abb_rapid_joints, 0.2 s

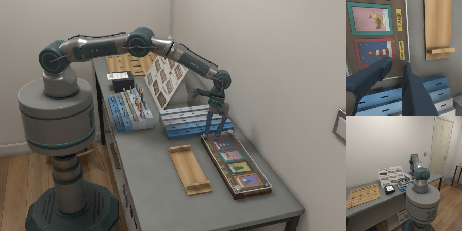R joints 19 69 47 -14 72 -91, 688 -293 60, -20 -18 -96, -96 24 15, 29. Torso joints 194. Base. Camera 313 -1613 974, 14 84 -52, 99 -14 3
MoveAbsJ [19.5,68.7,47.3,-14.0,71.8,-91.3], vmax, fine, tool0;
g_MoveTo 29.1;
Set_torso [194.5];
Set_base [0.0,0.0,0.0];

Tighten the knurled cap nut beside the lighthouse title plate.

MoveAbsJ [19.6,68.8,47.8,-14.4,71.1,-91.0], vmax, fine, tool0;
